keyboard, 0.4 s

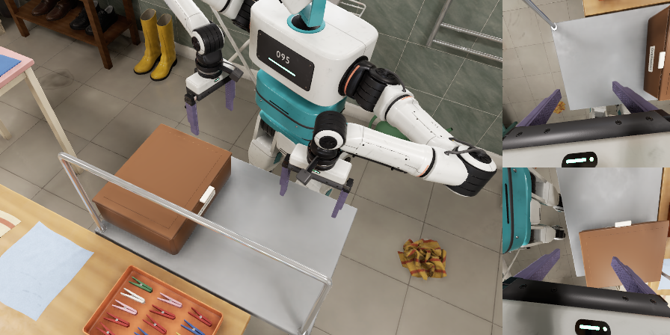R -81 803 793, 0 100 -1, -67 0 -74, 128. L 176 814 522, 0 100 0, -90 0 44, 128. Base. Camera 1066, 3 79 61, 100 -4 0

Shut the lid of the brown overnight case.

esc
